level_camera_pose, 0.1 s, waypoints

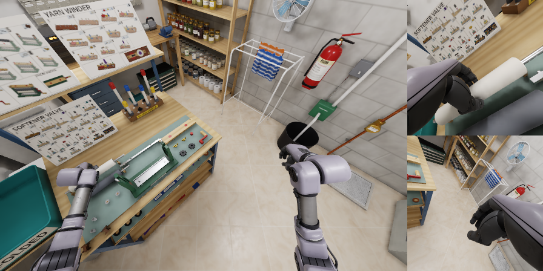R 357 560 257, 2 100 5, 14 -5 99, 16, tips 15 31 124, 22 63 125, 5 62 125, -11 40 66, -27 38 59. L -633 772 270, 0 100 0, 70 0 -71, 37, tips 15 -22 124, 23 -74 126, 5 -74 126, -11 -40 59, -27 -38 55. Base. Head 0 55. Camera 851, 0 82 57, 100 0 0
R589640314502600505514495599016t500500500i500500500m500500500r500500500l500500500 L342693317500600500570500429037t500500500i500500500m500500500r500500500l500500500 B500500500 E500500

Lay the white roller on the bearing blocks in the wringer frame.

R589640314502600504515496599016m500501501 L357681320499600500571501429022t505459483i498523494m500522491r500499498l500499498 E501500
